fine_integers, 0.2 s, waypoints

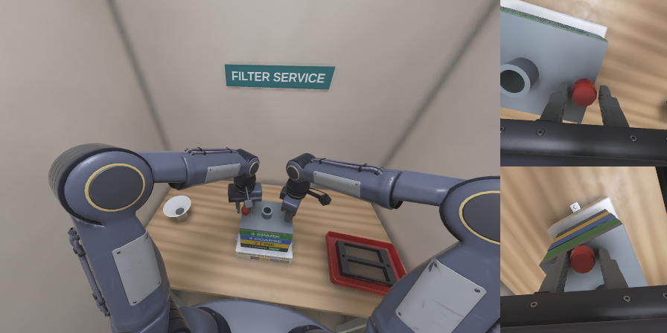R 423 -89 1012, 0 0 -100, -92 38 0, 39. L 423 75 1011, 0 0 -100, -18 98 0, 39. Base. Camera 57 11 1539, 75 10 -65, 13 -99 0
42315,-8867,101190,17475,-26088,-66,3916,42330,7501,101140,2902,-31258,-32,3890,0,0,0

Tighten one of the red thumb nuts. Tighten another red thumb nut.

42310,-8897,101226,23678,-20716,-10,3916,42347,7485,101171,10888,-29430,-30,3890,0,0,1
